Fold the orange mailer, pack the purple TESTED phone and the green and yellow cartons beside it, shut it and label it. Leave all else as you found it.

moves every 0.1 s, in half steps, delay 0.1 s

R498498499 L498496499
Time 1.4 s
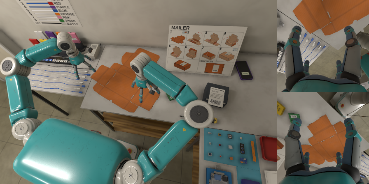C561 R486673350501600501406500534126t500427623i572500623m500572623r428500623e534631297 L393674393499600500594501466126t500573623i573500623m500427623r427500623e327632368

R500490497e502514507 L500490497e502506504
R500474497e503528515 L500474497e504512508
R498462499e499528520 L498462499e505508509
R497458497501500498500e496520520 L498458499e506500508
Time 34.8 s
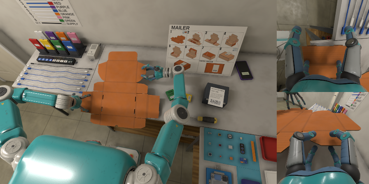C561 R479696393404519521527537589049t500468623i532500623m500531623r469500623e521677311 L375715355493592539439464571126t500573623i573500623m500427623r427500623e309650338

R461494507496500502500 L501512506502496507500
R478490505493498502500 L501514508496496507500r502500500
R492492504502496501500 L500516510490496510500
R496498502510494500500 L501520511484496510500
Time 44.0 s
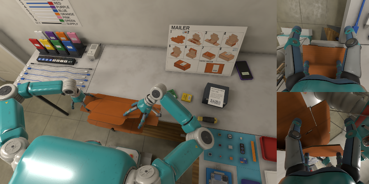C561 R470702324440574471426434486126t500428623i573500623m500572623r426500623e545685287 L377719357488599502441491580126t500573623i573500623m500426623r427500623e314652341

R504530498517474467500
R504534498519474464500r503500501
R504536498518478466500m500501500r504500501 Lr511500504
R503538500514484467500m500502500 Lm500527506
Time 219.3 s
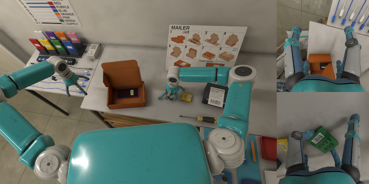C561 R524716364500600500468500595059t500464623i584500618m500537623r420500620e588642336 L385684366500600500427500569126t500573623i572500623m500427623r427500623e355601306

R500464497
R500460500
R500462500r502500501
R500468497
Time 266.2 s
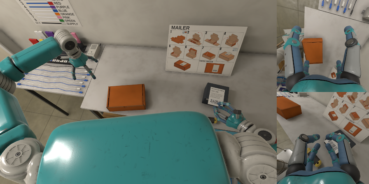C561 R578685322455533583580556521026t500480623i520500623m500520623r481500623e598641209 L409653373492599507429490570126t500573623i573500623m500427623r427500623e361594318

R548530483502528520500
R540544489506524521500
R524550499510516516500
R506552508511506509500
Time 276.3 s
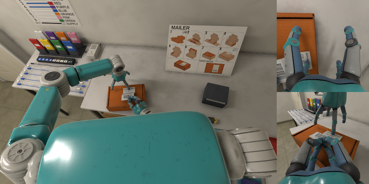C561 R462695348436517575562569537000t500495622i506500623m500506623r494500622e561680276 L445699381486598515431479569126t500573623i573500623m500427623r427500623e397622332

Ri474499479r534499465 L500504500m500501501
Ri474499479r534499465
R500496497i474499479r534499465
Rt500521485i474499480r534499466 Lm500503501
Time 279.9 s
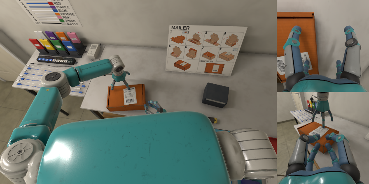C561 R491685333436517575562569537024t500481623i519500623m500519623r481500623e592670262 L445700381487598514430481569126t500573623i573500623m500427623r427500623e397622332

hold
R502498501
hold
hold
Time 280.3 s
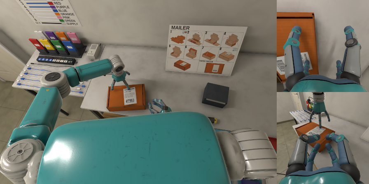C561 R494684333436517575562569537024t500481623i519500623m500519623r481500623e594669262 L445699381487598514430481569126t500573623i573500623m500427624r427500623e397622332

hold
L497504500
R499500502 Lm500509503
hold
Lm500508502
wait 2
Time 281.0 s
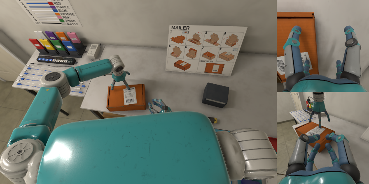C561 R494684333436517575562569537024t500481623i519500623m500519623r481500623e593669262 L445699381487598514430481569126t500573623i573500623m500427623r427500623e397622332

L498502496
L498500490503500505500
L496502483
L495504475
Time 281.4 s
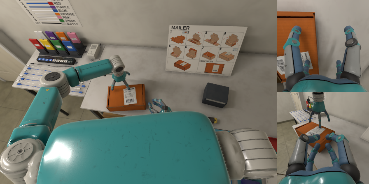C561 R494684334436517575562569537024t500481623i519500623m500519623r481500623e593669262 L445699380486598514430480569126t500573623i573500623m500430624r427500623e396622332

L495506468m500504501
L498508462m500501501
L497508459m500498500
L497510459m500496499
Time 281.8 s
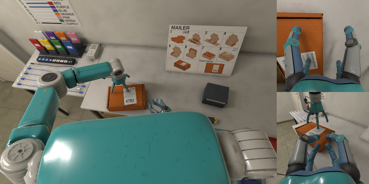C561 R494684333436517575562569537024t500481623i519500623m500519623r481500623e593669262 L445699373486598515430480569124t500573623i573500623m500436626r427500623e392622331

L497510459m500494498
L497512456m500491497
L498512455m500488497
L499510460m500488496
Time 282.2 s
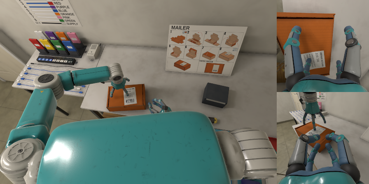C561 R494684333436517575562569537024t500481623i519500623m500519623r481500623e593669262 L445699365486598514430480569125t500573623i573500623m500434625r427500623e389623330

L498506467m500490497
L499504473502500504500
L498504480
L500504487
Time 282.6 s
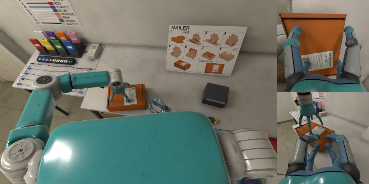C561 R494684334436517575562569537024t500481623i519500623m500519623r481500623e593669262 L444700360485598515430479569126t500573623i573500623m500423622r427500623e388624329

L499504492m500501500
Lm500502500
L499504494m500502500
Lm500503500
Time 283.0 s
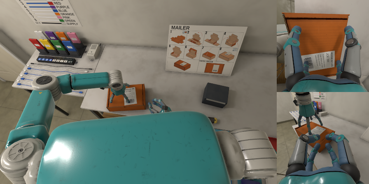C561 R494684334436517575562569537024t500481623i519500623m500519623r481500623e593669262 L445700359486598515430479568126t500573623i573500623m500423622r427500623e387624329

Lm500504501
Rt500491500i508500500m500508500r492500500 L498488496m500504501
Rt500483500i517500500m500517500r483500500 L498462496m500505502
Rt500478500i522500500m500522500r478500500 L482442493
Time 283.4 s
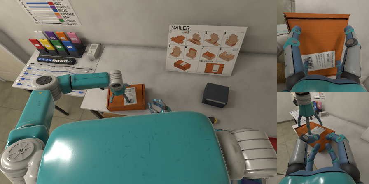C561 R494684334436517575562569537031t500477623i521500623m500522623r478500623e593669262 L444698358485598515430479569126t500573623i573500623m500426622r427500623e387622329

L451436488499502502500m500501501
L423446483
L407458481500500500500
L404468478
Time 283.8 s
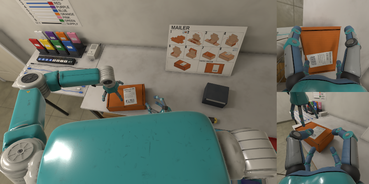C561 R494684334436517575562569537068t500459623i540500623m500541624r459500623e593669262 L432687356485598515431479569126t500573623i573500623m500428623r427500623e372613325

L401474478
L400476480
L401476478
L410478480
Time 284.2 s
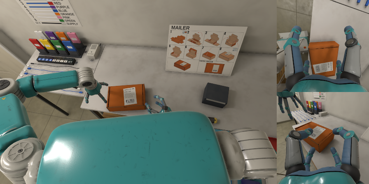C561 R494684334436517575562569537070t500458623i541500623m500542624r458500623e593669262 L411681351485598515431479569126t500573623i573500623m500428623r427500623e354606312

L429482486
L449486489
L465490492
L478494495
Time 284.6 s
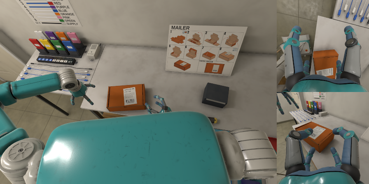C561 R494684334436517575562569537070t500458623i541500623m500542624r458500623e593669262 L397678348485598514431479569126t500573623i573500623m500428623r427500623e347601303

hold
hold
hold
hold
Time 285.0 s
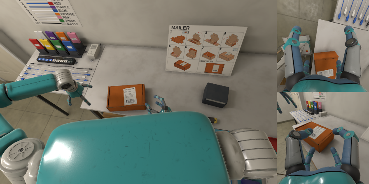C561 R494684334436517575562569537070t500458623i541500623m500542624r458500623e593669262 L395678348485598514431479569126t500573623i573500623m500428623r427500623e346601302

L520500511
L543504523
R502498501 L563508534e547518557
L573512540
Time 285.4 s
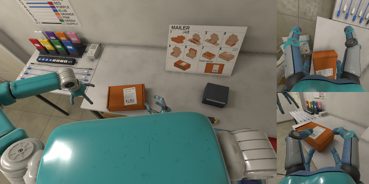C561 R494684333436517575562569537070t500458623i541500623m500542624r458500623e593669262 L401679351485598514431479569126t500573623i573500623m500428623r427500623e352604309

L579512542
L579512542
L579512542
L579514542
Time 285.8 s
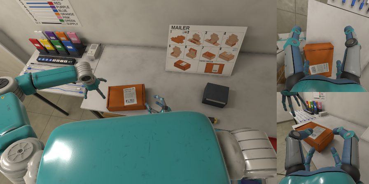C561 R494684334436517575562569537070t500458623i541500623m500542624r458500623e593669262 L418682361484598514431479569126t500573623i573500623m500428623r427500623e367610322

L578516541
L578522541
L572534536
L564544529
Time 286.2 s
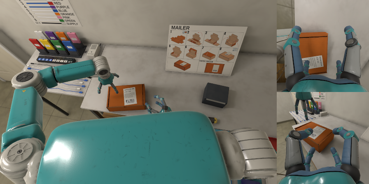C561 R494684334436517575562569537070t500458623i541500623m500542624r458500623e593669262 L435687370484598514431479569126t500573623i573500623m500428623r427500623e384616330

L544546518
L525540508
L514530501
L510520500
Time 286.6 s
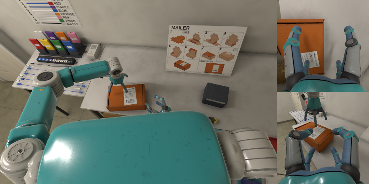C561 R494684334436517575562569537070t500458623i541500623m500542624r458500623e593669262 L443697374484598514431479569126t500573623i573500623m500428623r427500623e393622331

L504510501
hold
hold
hold
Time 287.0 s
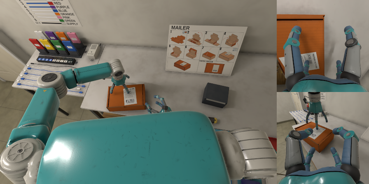C561 R494684334436517575562569537070t500458623i541500623m500542624r458500623e593669262 L444699374484598515431479569126t500573623i573500623m500428623r427500623e394623331

L501500498
L501504498
L499506502
L497506503
L499504507
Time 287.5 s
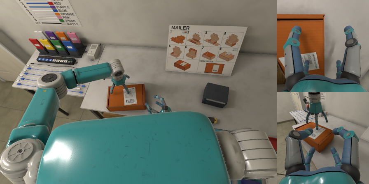C561 R494684334436517575562569537070t500458623i541500623m500542624r458500623e593669262 L444699374485598514431479569126t500573623i573500623m500427623r427500623e394623331

L498504512m500501501
L497502516
L498500519m500504502
L499500520m500506503
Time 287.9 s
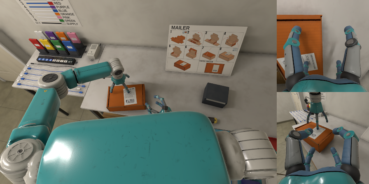C561 R494684334436517575562569537070t500458623i541500623m500542624r458500623e593669262 L444700377485598514431480570126t500573623i573500623m500422621r427500623e395623331

L503500518m500508503
L507500514m500509504
L511502512502498501500m500510504
L514504509m500510504
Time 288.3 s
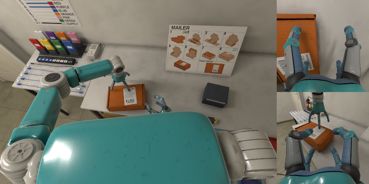C561 R494684334436517575562569537070t500458623i541500623m500542624r458500623e593669262 L445700380485598514431480570126t500573623i573500623m500424622r427500623e398623332

L517504504m500510504
L517504504
L517506504m500508503
L516506503
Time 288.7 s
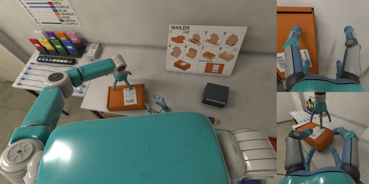C561 R494684333436517575562569537070t500458623i541500623m500542624r458500623e593669262 L448699381486598513431481570126t500573623i573500623m500428624r427500623e402624332

L512506502
L509506502m500504501
Lm500503501
Lm500502501
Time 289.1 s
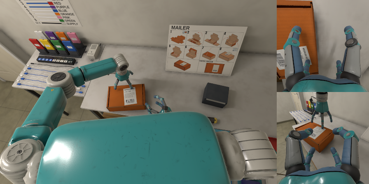C561 R494684333436517575562569537070t500458623i541500623m500542624r458500623e593669262 L450699381486598513431481570126t500573623i573500623m500431625r427500623e403624332

Lm500501500
Lm500500501
L500486500503498503500m500499500
L501466498505498504500m500499500
L485448493m500498499
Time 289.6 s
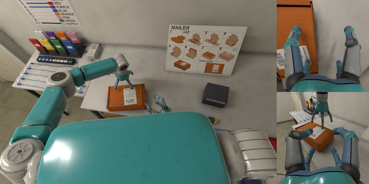C561 R494684334436517575562569537070t500458623i541500623m500542624r458500623e593669262 L450697381486598513431481570126t500573623i573500623m500430625r427500623e402622333

L458442478m500497499
L434448467
L419460459m500498499
L413472457500498500500
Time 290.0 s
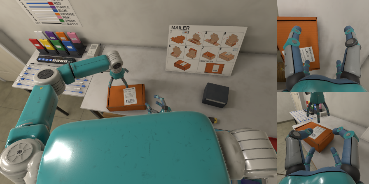C561 R494684334436517575562569537070t500458623i541500623m500542624r458500623e593669262 L440687376485598515431478569126t500573623i573500623m500427624r427500623e386616331

L413476457
L412478456500500500500
L412480456e419474454
L412482456e424470450
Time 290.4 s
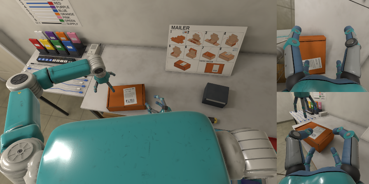C561 R494684334436517575562569537070t500458623i541500623m500542624r458500623e593669262 L421682367485598515430478568126t500573623i573500623m500427623r427500623e366611322

L412482456
L424484460
L437484469
L455488476
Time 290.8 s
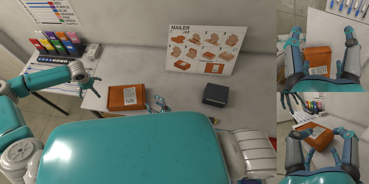C561 R494684334436517575562569537070t500458623i541500623m500542624r458500623e593669262 L403679358485598515430479568126t500573623i573500623m500427623r427500623e352605310

L469492485
L482496490
hold
hold
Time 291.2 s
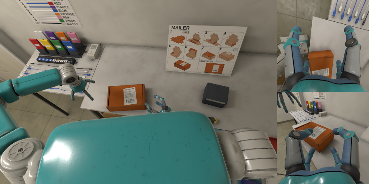C561 R494684334436517575562569537070t500458623i541500623m500542624r458500623e593669262 L397677355485598515430479568126t500573623i573500623m500427623r427500623e349603306

hold
hold
hold
L500496500
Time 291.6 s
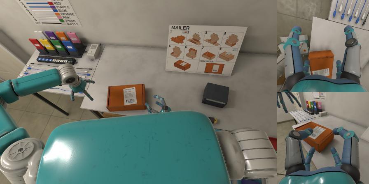C561 R494684334436517575562569537070t500458623i541500623m500542624r458500623e593669262 L397678355485598515430479568126t500573623i573500623m500427623r427500623e349603306

hold
hold
hold
hold
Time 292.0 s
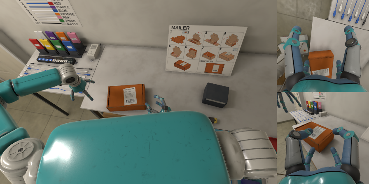C561 R494684334436517575562569537070t500458623i541500623m500542624r458500623e593669262 L397677355485598515430479568126t500573623i573500623m500427623r427500623e349603306

done
